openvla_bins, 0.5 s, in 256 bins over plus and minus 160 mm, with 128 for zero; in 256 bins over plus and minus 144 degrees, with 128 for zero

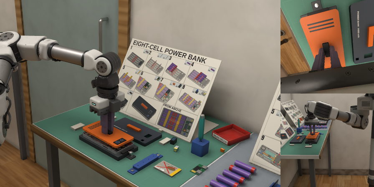R -108 116 1173, -4 92 38, 68 -26 68, 15. Base. Camera 1466, 3 -92 -38

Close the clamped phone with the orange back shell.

129 131 128 128 128 128 0 128 128 128
